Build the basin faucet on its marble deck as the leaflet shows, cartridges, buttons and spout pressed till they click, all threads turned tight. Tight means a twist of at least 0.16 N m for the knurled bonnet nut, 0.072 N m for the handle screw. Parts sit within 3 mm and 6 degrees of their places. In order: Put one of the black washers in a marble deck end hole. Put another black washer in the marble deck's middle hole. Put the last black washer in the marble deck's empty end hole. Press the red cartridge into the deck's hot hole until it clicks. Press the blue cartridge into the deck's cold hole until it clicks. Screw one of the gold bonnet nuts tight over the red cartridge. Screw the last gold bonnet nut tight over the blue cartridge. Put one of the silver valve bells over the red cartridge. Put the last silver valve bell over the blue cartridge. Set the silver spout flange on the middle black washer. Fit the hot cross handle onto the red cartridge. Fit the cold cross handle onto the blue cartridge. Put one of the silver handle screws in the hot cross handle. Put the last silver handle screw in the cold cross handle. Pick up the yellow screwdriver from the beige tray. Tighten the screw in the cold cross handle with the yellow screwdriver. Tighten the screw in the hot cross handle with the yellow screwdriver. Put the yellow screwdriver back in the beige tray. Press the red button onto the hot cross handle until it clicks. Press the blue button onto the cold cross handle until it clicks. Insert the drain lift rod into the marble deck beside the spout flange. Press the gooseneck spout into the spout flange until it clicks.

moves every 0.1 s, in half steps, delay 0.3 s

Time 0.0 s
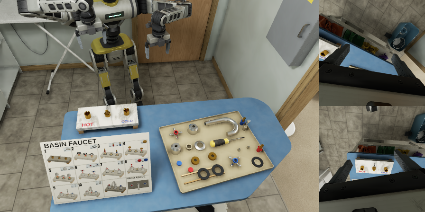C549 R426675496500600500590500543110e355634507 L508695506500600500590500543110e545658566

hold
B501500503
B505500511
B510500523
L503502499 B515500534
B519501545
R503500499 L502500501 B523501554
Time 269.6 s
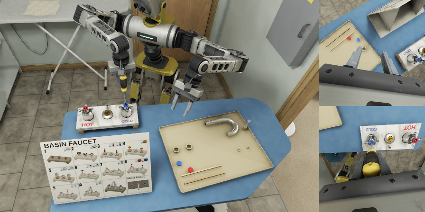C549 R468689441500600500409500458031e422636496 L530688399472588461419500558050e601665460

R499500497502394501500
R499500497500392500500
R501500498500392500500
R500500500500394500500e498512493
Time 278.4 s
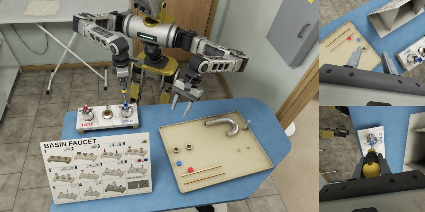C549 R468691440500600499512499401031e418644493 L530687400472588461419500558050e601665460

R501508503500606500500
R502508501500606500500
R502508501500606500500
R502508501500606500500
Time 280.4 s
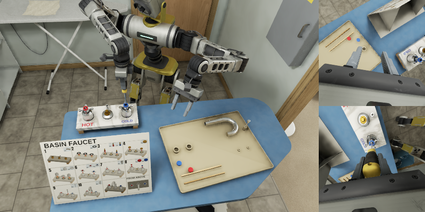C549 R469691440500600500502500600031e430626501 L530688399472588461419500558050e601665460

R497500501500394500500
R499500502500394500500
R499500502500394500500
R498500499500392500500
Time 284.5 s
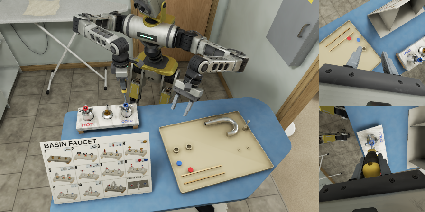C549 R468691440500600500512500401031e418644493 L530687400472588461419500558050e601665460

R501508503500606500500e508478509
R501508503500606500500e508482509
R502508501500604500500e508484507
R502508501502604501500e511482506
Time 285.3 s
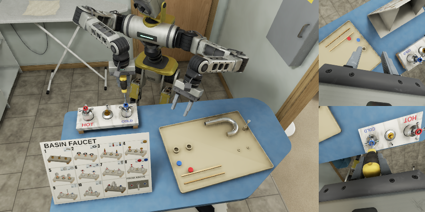C549 R468691441500600500400500496031e421636496 L530687400472588461419500558050e601665460

R501508498500604500500e518482508
R501508498500604500500e518480508
R501508498500606500500e521480507
R501508498500600500500e521482507
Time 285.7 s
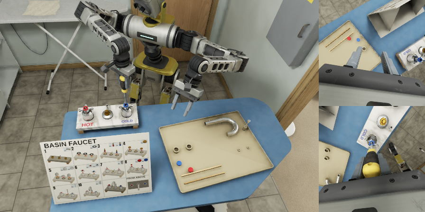C549 R469691441500600499426500568031e424632498 L530688400472588461419500558050e601666460

R501508498502562501500
R500506500502522501500
R500498500
R500488500500494500500
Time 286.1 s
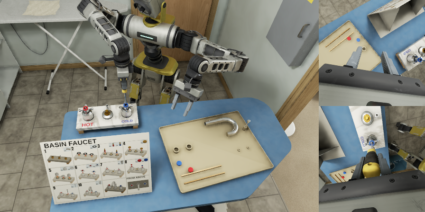C549 R469691440500600499493501600031e428628500 L530687400472588461419500558050e601665460

R499486502500458500500
R499492502500416500500
R497500501500396500500
R497500501500394500500
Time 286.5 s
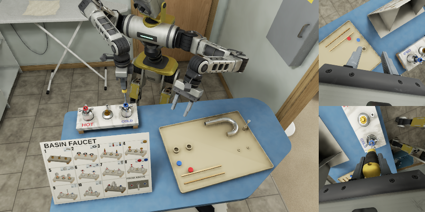C549 R469691440500600500502500600031e429627500 L530688399472588461419500558050e601666460

R499500502500394500500
R499500502500394500500
R500500500500394500500e488516492
R498500499500394500500
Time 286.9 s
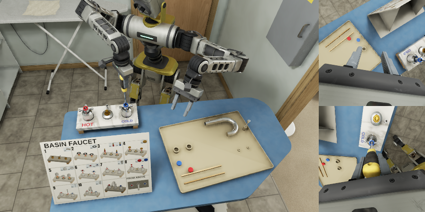C549 R469689441500600500436500577031e425631498 L530688399472588461419500558050e601665460

R497500501500394500500
R497500501500394500500
R498500499500392500500
R499500497500392500500
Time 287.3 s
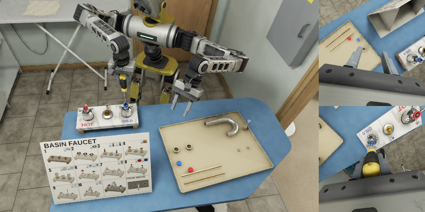C549 R469689441500600500400500508031e422635496 L530687399472588461419500558050e601665460

R499500497500394500500
R499500497500394500500e498514493
R498500499500394500500
R501500498500394500500
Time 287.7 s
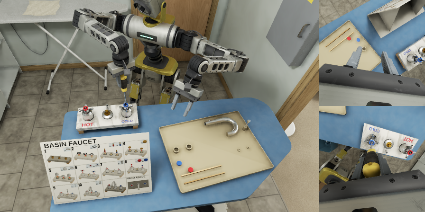C549 R468689441500600500426500433031e419640494 L530688399472588461419500558050e601665460

R501500498499392502500
R501500498499392502500
R501498498502394501500
R503500499502394501500
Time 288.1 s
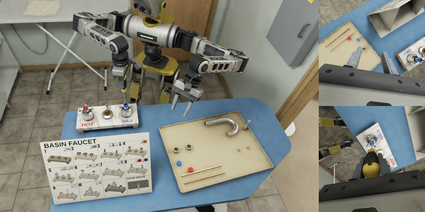C549 R468689440501600500496500400031e419644493 L530688399472588461419500558050e601665460

R503500499500394500500e501508496
R502500501500392500500
R500498500500392500500
R503502499500400500500
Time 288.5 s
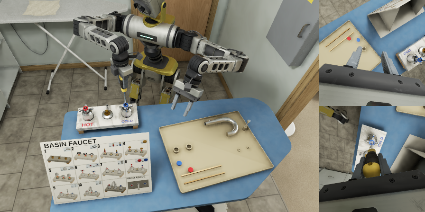C549 R468689440500600500569500427031e419648491 L530688399472588461419500558050e601665460

R503508499500438500500
R500512500500480500500
R499512502500514500500
R500510500500528500500
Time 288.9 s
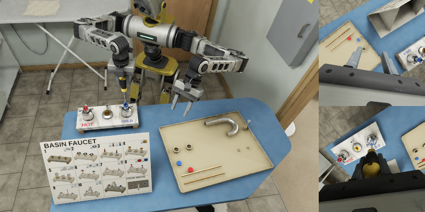C549 R468690440500600500600500497031e419650490 L530688399472588461419500558050e601665460

R500510500500522500500
hold
hold
R498510499502546501500
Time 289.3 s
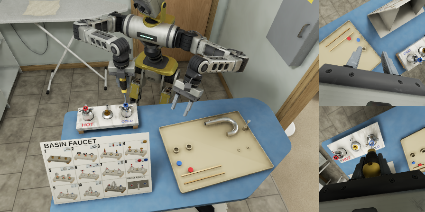C549 R468691440500600500600500496031e418651490 L530687400472588461419500558050e601665460

R498510499500590500500
R497510501500606500500e498486506
R497510501500608500500
R498510499500608500500
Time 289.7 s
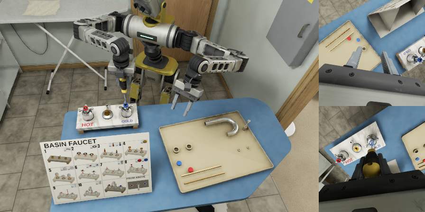C549 R468691440500600500598500480031e418651490 L530687400472588461419500558050e601665460

R498510499502608501500
R497510501501608498500
R499510502500608500500
R499510502500608500500e504482508
